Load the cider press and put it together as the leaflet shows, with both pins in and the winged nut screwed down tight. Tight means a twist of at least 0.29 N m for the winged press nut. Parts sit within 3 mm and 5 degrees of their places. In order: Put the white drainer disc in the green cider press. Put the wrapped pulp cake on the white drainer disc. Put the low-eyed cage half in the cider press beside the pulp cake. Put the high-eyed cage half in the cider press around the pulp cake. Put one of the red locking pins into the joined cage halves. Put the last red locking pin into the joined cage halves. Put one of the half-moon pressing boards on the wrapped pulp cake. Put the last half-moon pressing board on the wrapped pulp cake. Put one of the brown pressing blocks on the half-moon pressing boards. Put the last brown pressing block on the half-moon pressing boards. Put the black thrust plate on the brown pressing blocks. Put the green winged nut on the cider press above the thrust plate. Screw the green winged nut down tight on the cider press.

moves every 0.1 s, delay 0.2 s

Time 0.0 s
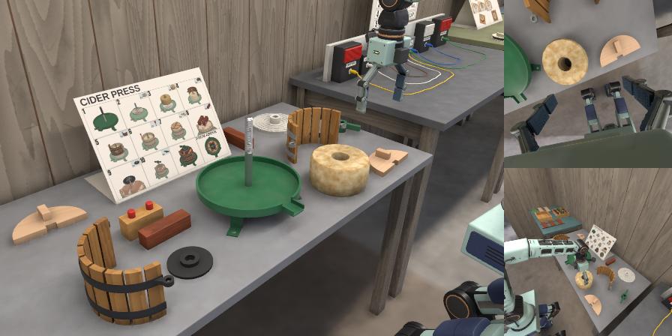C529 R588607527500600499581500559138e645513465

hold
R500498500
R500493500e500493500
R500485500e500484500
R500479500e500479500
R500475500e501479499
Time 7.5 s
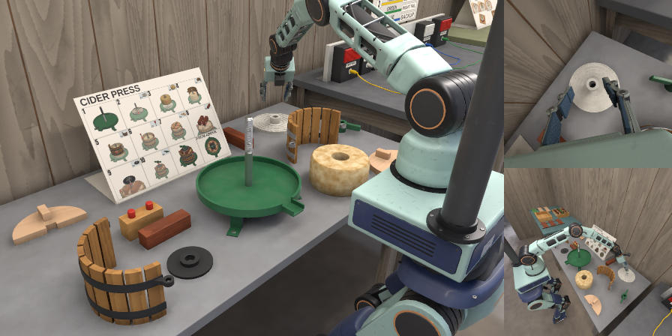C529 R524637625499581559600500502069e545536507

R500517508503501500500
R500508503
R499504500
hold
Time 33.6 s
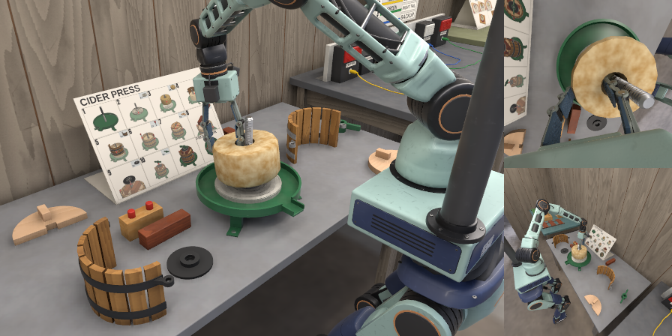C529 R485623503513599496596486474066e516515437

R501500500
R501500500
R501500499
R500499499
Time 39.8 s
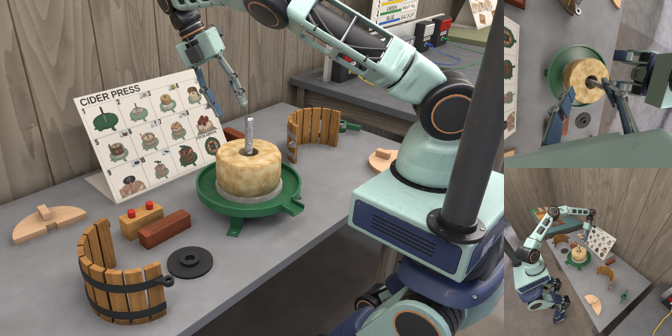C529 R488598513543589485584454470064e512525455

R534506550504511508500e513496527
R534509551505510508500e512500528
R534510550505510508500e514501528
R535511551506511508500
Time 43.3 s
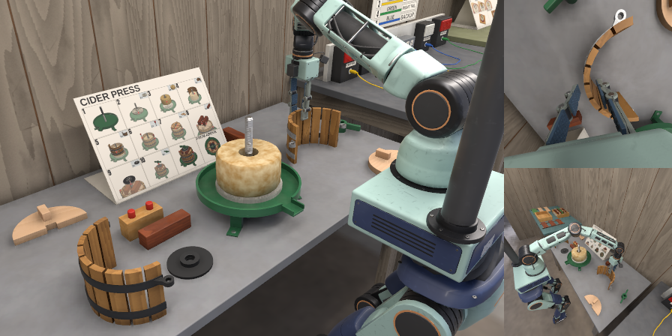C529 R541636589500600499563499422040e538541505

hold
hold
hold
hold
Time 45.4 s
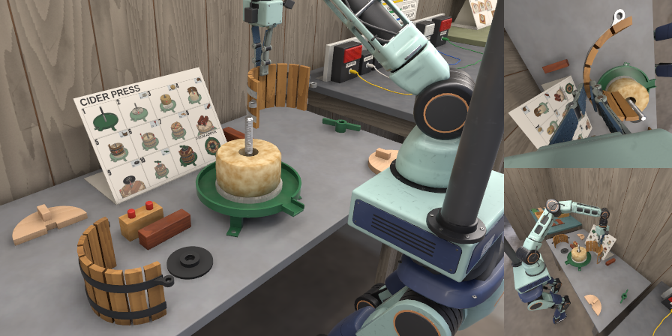C529 R506587550500600500567500425011e527510465

R462504457e491501471
R466520462499498500500
R473536471
R481548478
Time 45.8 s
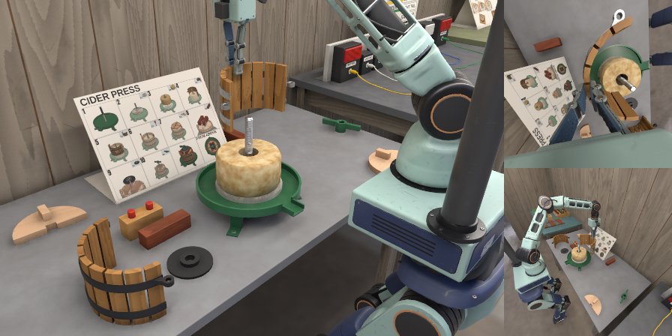C529 R488583531501600500569500427011e524507451

R487551485
R493547491e485518498
R498536497
R500523499500499500500
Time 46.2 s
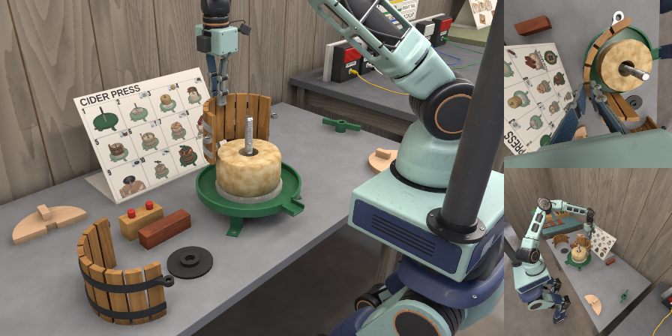C529 R479602521501600500570500428011e519512446

R501511500
R500503500
R500500500
hold
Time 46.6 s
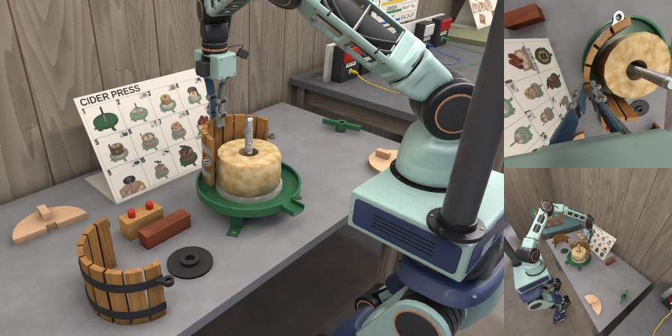C529 R478614521500600500570500429011e515516446

hold
R501498499499500499500
hold
hold
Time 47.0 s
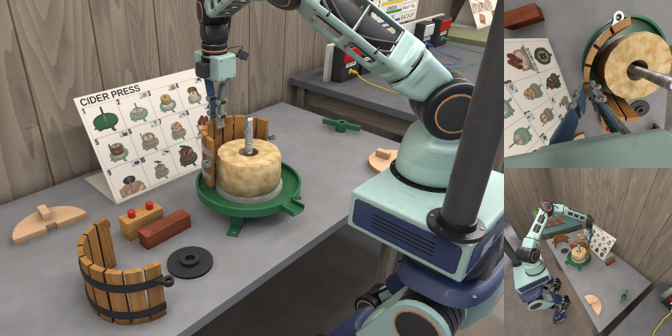C529 R478615521500600500570500429011e515517446

hold
R503505496
R507511492
R509511490
R509507491499501499500
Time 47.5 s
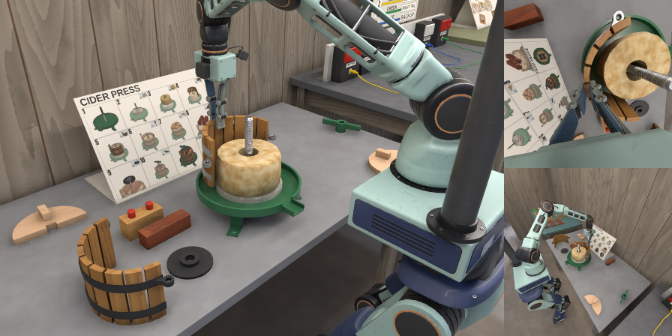C529 R479617520501600500570499429011e515517445

R507505493
R505503495
R503501497
hold
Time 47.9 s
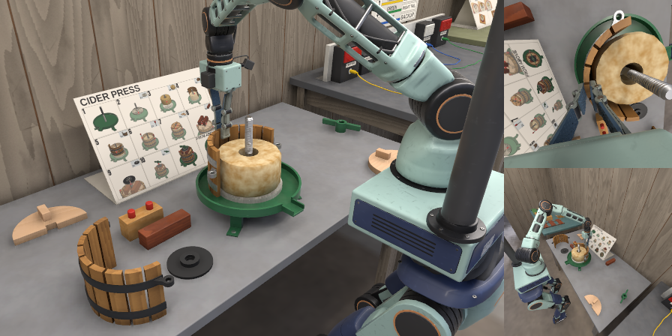C529 R482620516501600499570499428011e515516443

hold
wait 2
R500501500500500501529
hold
hold
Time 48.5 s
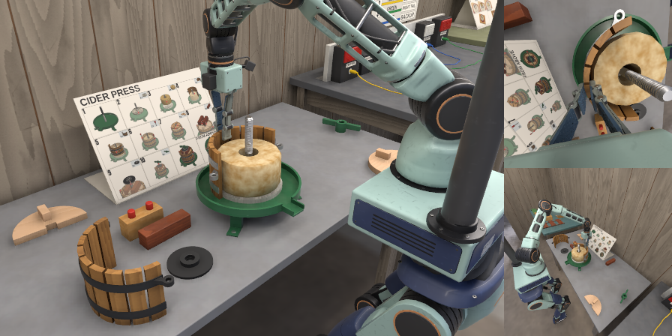C529 R483620516501600499570498428011e516516443

hold
hold
hold
R500495499
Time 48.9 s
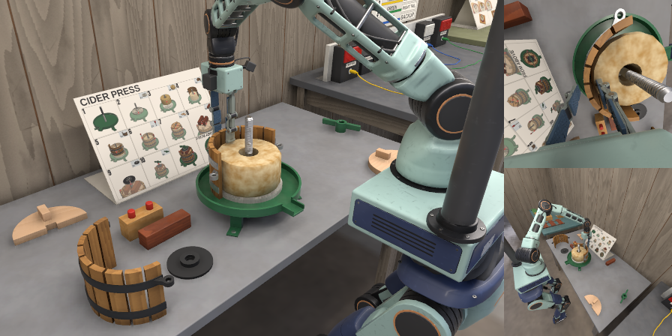C529 R483621516501600499570499428040e516515443

R499485497500499500500
R494476488500495500500
R487471475500490500500e510487480
R481472462500485500500
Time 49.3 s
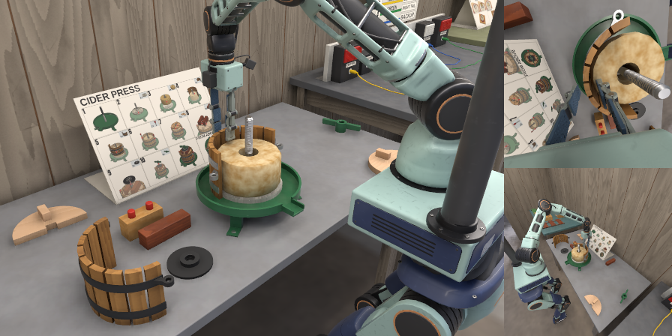C529 R482616515501600499571499429040e518512441

R477478453500481500500
R474485447500479500500
R472490445500478500500
R472494445500478500500e506498475
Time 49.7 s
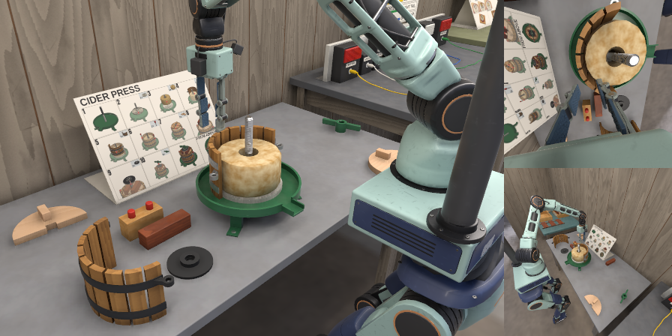C529 R475606500500600499584500445040e522507432

R472498445500478500500
R472500444500477500500
R472502445500478500500
R472504445499478500500
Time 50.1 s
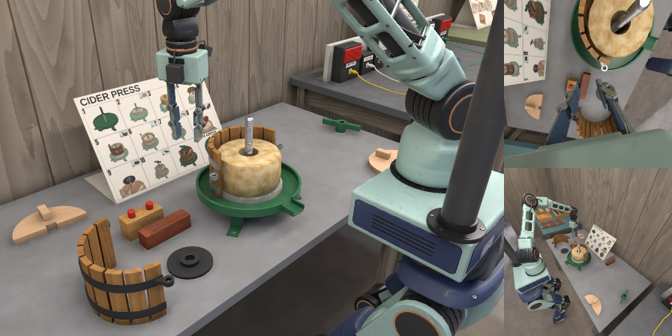C529 R463603476500600500597500476040e525506421

R472506444499478500500e495511483
R472507445500478500500
R472509444500478500500
R472510446499478501500
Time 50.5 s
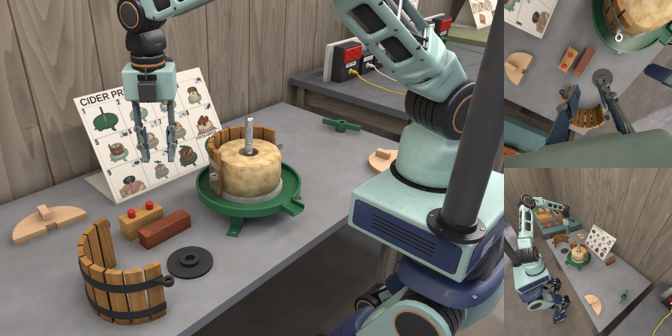C529 R450605452501600500600499509040e525509414

R473512446499478501500
R473514447499479501500
R473518448499479501500e484529488
R476520454500481501500
